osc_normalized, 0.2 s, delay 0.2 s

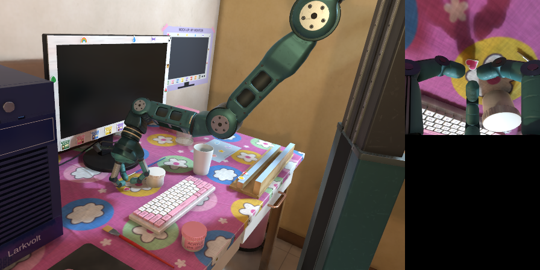R 534 -12 21, 0 -1 -100, -29 -96 1, 18, tips 0 -19 135, 13 8 134, -15 8 134. Base. Camera 188 798 548, 14 -92 -36, -98 -19 11

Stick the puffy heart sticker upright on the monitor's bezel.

[-0.001, 0.000, -0.044, 0.000, 0.000, 0.000, 0.67, 0.000, 0.000, 0.000, 0.000, 0.000, 0.000, 0.000, 0.000, 0.000, 0.000, 0.000, 0.000]
